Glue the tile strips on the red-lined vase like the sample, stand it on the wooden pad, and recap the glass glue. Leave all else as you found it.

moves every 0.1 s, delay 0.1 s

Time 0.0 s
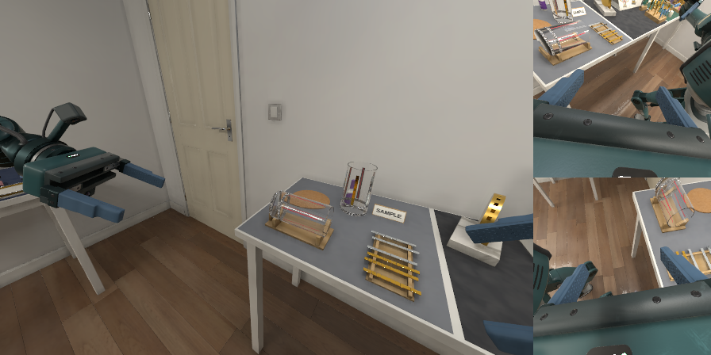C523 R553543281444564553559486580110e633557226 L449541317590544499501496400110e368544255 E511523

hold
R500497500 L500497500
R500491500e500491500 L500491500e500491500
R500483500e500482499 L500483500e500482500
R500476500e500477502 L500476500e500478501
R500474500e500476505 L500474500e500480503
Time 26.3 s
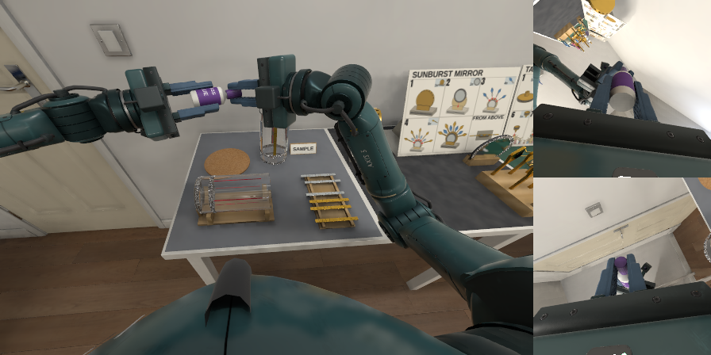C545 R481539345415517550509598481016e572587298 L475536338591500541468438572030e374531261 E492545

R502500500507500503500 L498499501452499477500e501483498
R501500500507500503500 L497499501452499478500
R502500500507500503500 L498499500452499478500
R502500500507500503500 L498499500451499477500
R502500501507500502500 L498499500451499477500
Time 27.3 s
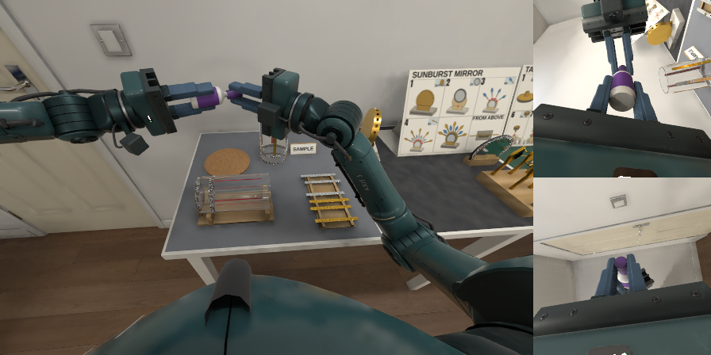C545 R482538345414494551497600507016e575594290 L475536338591500541488596525030e378515260 E492545

L497499499489500495500
L497499499
L499499499
hold
hold
L493500496
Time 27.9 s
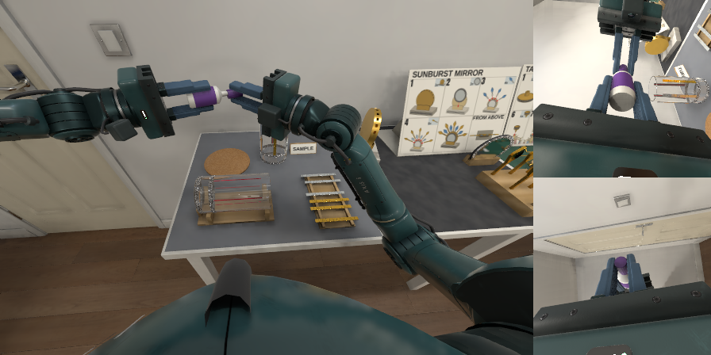C545 R482538345415493551496600508016e574595290 L474536338591501541492599515030e377514260 E492545

L484500492e489508485
L473500488500500499500e485510476
R500501500 L466501485e484510470
R506502504502499498500 L470500486e487509473
R514504509504498496500 L480500490503500502500e490511480
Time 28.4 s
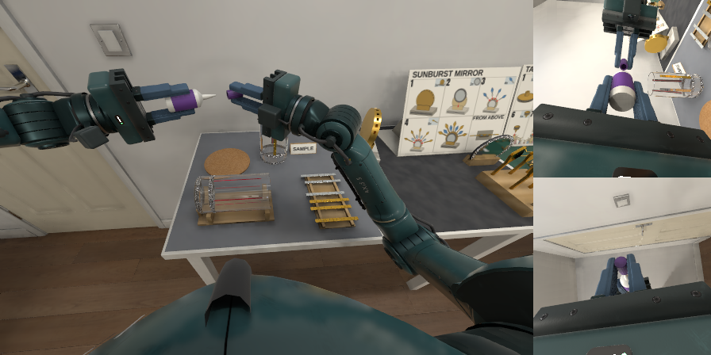C545 R482538345414493551497600508016e576594290 L461536332591499542493599516030e371519247 E492545

R524507516507496493500 L491501495519500510500
R533510522509495491500 L497500499537500518500
R539511526510495490500 L500500500545501521500
R543512529511495490500 L500500500547501522500
R543512529511494489500 L500500500547500522500
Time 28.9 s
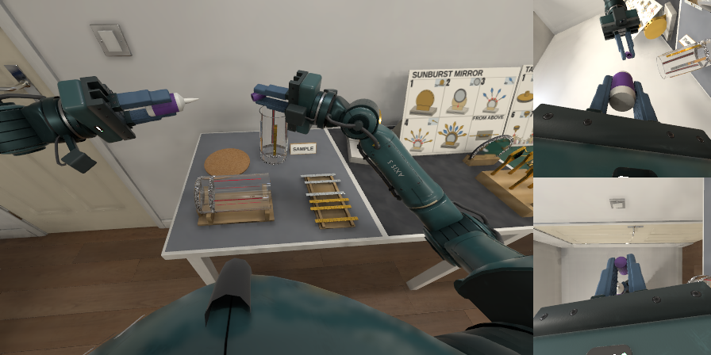C545 R498544356410499544510597523016e597582289 L458536330591500541471572563030e368526245 E492545

R543512528511494489500 L500500501548500522500
R542512527512494489500 L500500500547500522500
R540515526512494489500 L500500500547500522500
R536518523513494488500 L500500500547500522500
R530521519513494487500 L500500500547500522500e500507501
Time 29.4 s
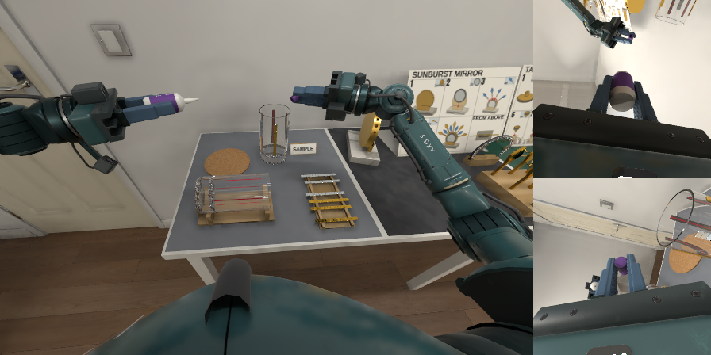C545 R520551370407510534525586544016e599578290 L458536330591500542459483590030e367532244 E492545

R522524515513494487500 L500500500547500522500
R516527512512494488500 L500500500547500522500
R512530509512494487500 L500501500547500522500
R510531506513494487500 L500500500548501522500
R506531503513494487500 L500500499548501523500
